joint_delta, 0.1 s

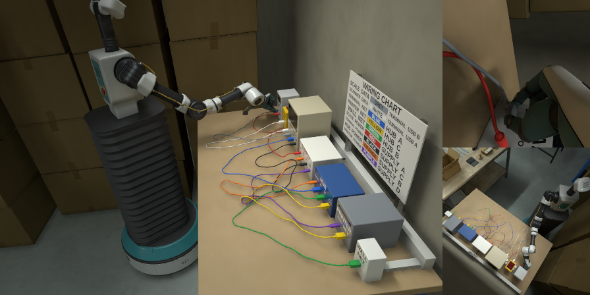R joints 42 11 58 36 -48 -93, 719 -301 885, 65 -33 -68, 47 88 1, 3, tips 16 35 124, 16 60 126, 7 45 63, -10 43 56, -22 42 51. Torso joints 370. Base. Camera -340 -1488 1658, 42 73 -53, 83 -55 -10

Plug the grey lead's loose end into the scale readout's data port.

R515510476532497461497t502535483i506464480m500500500r500500500l500500500 B500500500
